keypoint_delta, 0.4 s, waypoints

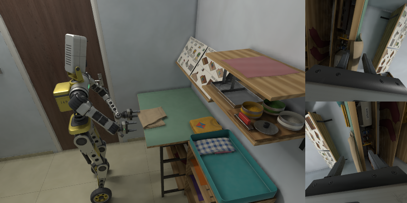R -208 1034 1240, 96 10 27, -10 99 -3, 71. L -188 1034 1436, 96 10 27, 10 -99 3, 38. Base. Camera 1826, -3 53 85, 100 5 0

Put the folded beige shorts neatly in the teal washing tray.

R500500500 L499499500497522499501478500 B500500500
